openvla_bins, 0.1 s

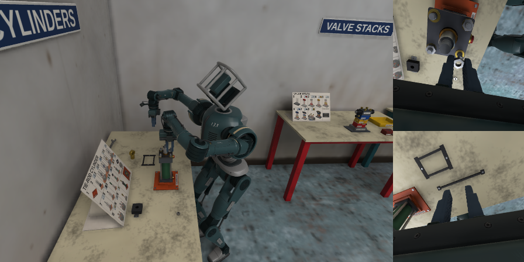R -298 -50 1547, -6 87 48, 5 -48 87, 25. L -152 105 1262, -4 87 48, 99 -2 12, 17. Base. Camera 967, 5 -87 -48

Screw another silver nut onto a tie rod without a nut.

128 128 128 128 128 128 58 128 128 128 128 128 128 34 128 128 128
